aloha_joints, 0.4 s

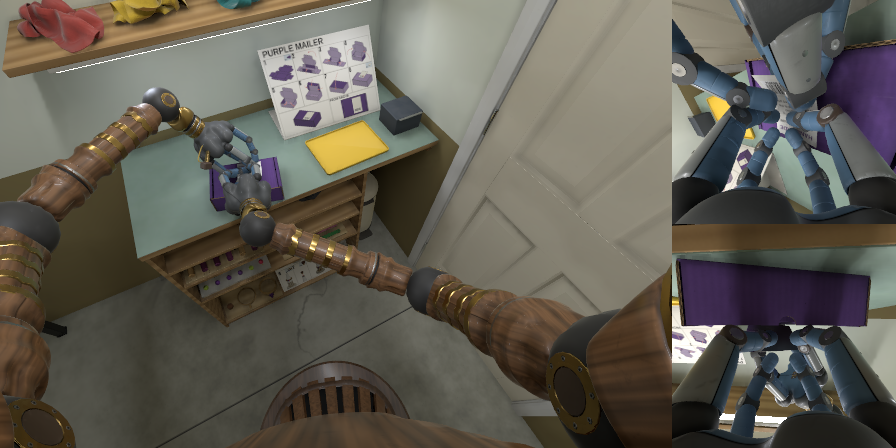R joints 13 28 -75 98 -28 -62 14, 732 195 964, 89 26 -37, 5 76 65, 32, tips 0 -26 179, 26 0 179, 0 25 179, -26 0 179. L joints 41 67 -84 67 100 -73 -26, 805 179 947, -1 -58 -82, -71 58 -41, 20, tips 0 18 176, 22 0 179, 0 -22 179, -19 -3 177. Torso joints 415. Base. Head -7 57. Camera 102 -7 1646, 54 -7 -84, -13 -99 0
[0.723, 1.173, -1.473, 1.176, 1.746, -1.268, -0.451, 0.10, 0.000, 0.018, 0.176, 0.022, 0.000, 0.179, 0.000, -0.022, 0.179, -0.019, -0.003, 0.177, 0.218, 0.494, -1.306, 1.707, -0.484, -1.082, 0.251, 0.17, 0.000, -0.026, 0.179, 0.026, 0.000, 0.179, 0.000, 0.025, 0.179, -0.026, 0.000, 0.179, 0.415, 0.000, 0.000, 0.000, -0.128, 0.998]

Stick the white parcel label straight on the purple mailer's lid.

[0.714, 1.163, -1.475, 1.158, 1.740, -1.258, -0.463, 0.15, 0.000, 0.027, 0.181, 0.022, 0.000, 0.179, 0.000, -0.022, 0.179, -0.025, 0.002, 0.181, 0.216, 0.497, -1.303, 1.705, -0.480, -1.081, 0.251, 0.16, 0.000, -0.026, 0.180, 0.027, 0.000, 0.179, 0.000, 0.026, 0.179, -0.026, 0.000, 0.179, 0.414, 0.000, 0.000, 0.000, -0.127, 0.998]
